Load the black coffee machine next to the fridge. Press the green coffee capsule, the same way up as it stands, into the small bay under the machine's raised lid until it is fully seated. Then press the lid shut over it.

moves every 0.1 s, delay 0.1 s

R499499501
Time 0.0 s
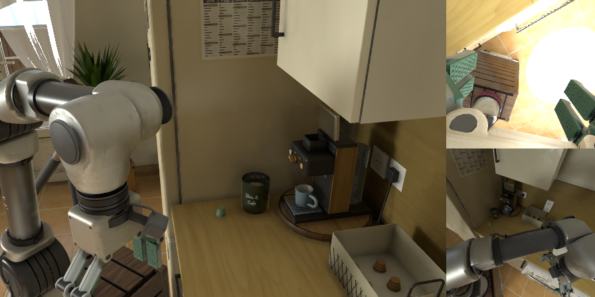C526 R465610358501600500446500416112

R503505514501497497500
R508514533502493494496
R510519545503491491500
R511521548503491490494
R511521549503491489500
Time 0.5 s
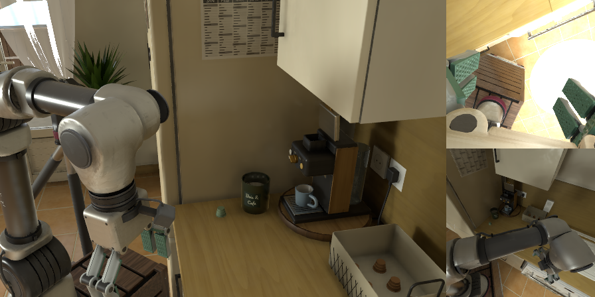C526 R468617371510599504455508411106

R512521550504491489497
R511521549504491489500
R511522549504490489497
R510521549504491489500
R510521549504491489497
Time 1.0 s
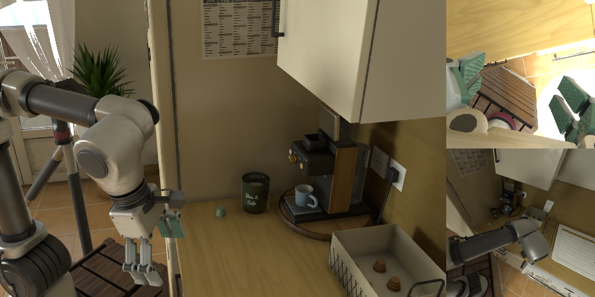C526 R474630397527595513474520406098

R510521549504491489500
R510521549504491489496
R509521550503491489500
R509521550503491489497
R508520550504491489500
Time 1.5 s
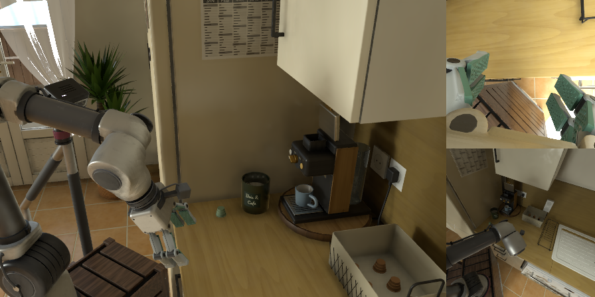C526 R479642423541588524494529405089

R508520550504491490497
R507520550503492490500
R507520550503492490496
R506519551502492491500
R506519551501493491497
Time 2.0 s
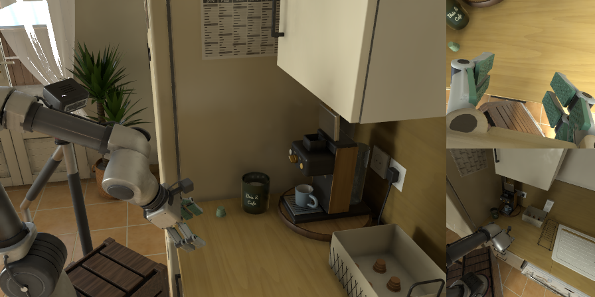C526 R483654449551578535513533407080

R505520551501493491500
R504520551500493491497
R503519551499492491500
R503519551497492491497
R502519551497492490500
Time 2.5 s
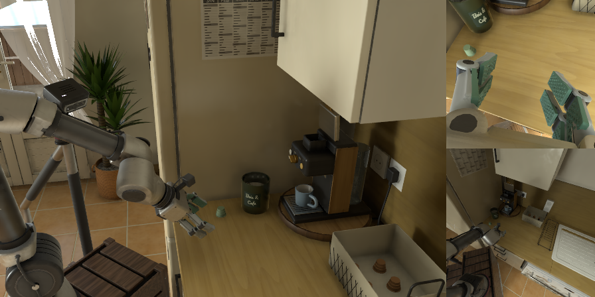C526 R486665475558570541530528409071

R500518553497492489496
R499518553496493489500
R498518553496493488497
R497518552497494488500
R495518553498494487497
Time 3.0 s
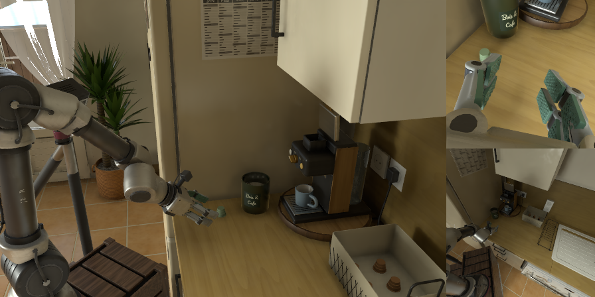C526 R486677502566561543545514412063

R495519552498495486500
R494519551498495485500
R494514538499497488500
R496506519
hold
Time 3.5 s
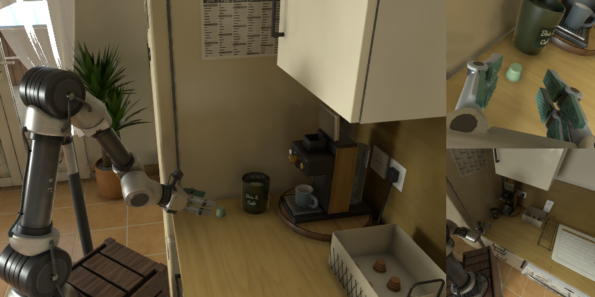C526 R483686525575547546552499415060

R499498500501499500500
R499499500
hold
hold
hold
hold
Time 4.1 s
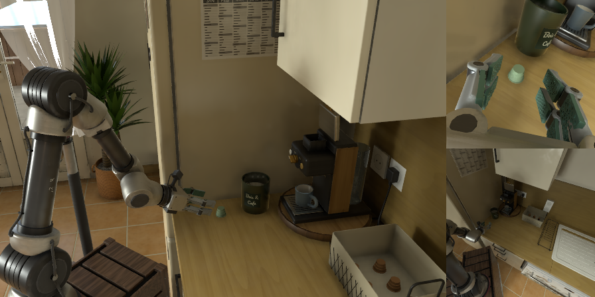C526 R483686525575547547553500415060

R498497500
hold
hold
hold
R515506510500500500496
R529513519499500500486
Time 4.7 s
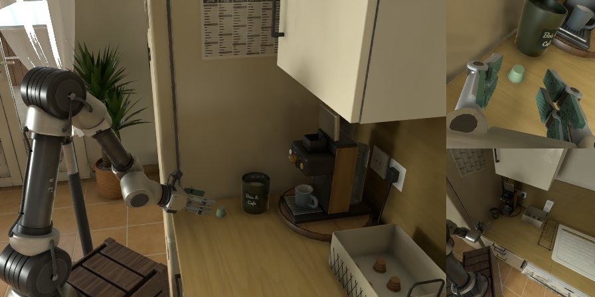C526 R483686525575547547553500415060

R530514519
R522508513
R514504508
R508502506
R503500503
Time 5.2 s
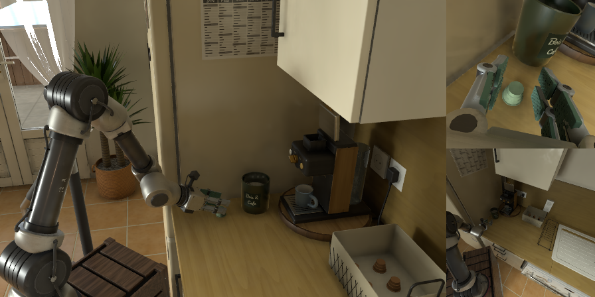C526 R496692533575547546553500415046

hold
hold
R499498500501500499476
hold
hold
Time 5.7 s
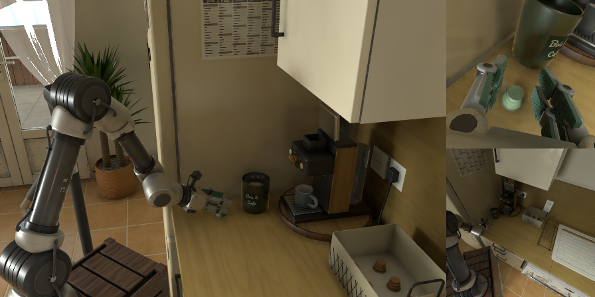C526 R498692534575547547553500415046

hold
hold
hold
R498495500500500500496
R498490500
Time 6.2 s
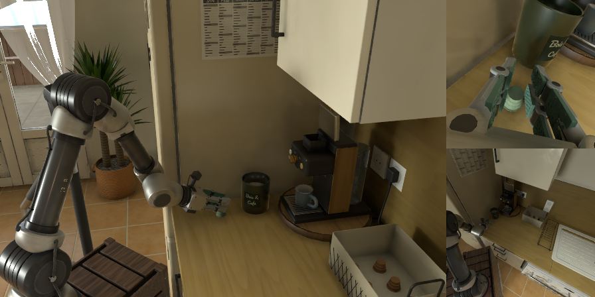C526 R497692534575547547553500415025

R499480500
R499469499
R498470500
R498484500
hold
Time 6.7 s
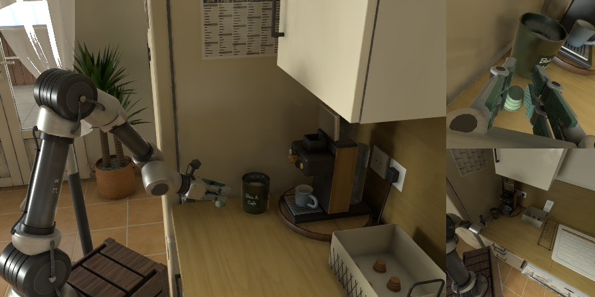C526 R497681534575547547553500415024

hold
R499498500
R498488497500502500500
R497472491499506500500
R499460487499508500500
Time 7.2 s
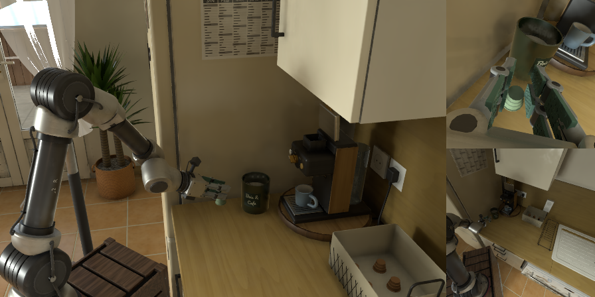C526 R497678533576547545551500414024

R504456487500509500500
R510456488500509500500
R515456489500508500500
R521456489500508500500
R525455489500508500500
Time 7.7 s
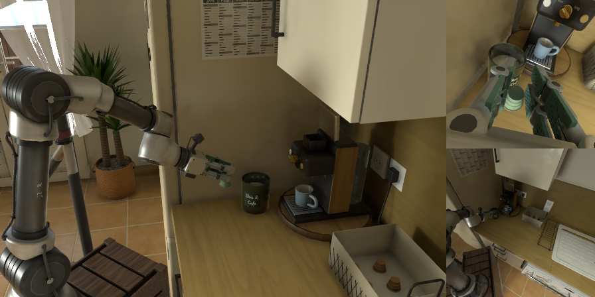C526 R502656526582547532536499407024

R529455490500507500500
R531455490500506499500
R534455491500506499500
R536456491500505499500
R538458490500504499500
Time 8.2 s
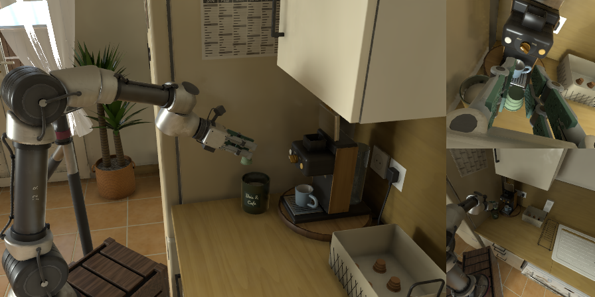C526 R520632521586547521524499403024

R540461490500503499500
R542465491500502499500
R545470491
R549478491501500499500
R552488492
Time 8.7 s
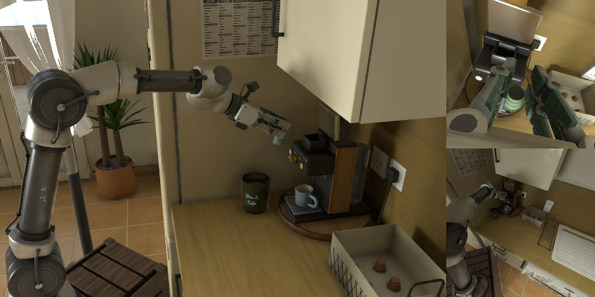C526 R543614517586548517520499402024

R541495494
R519498497
hold
hold
hold
